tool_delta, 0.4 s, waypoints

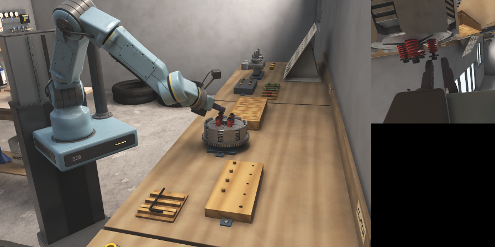R 92 341 1027, 73 50 47, -55 1 84, 15. Base. Camera 460, -2 35 94, 100 5 0

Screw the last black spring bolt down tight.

R489498493494537470500 B500500500
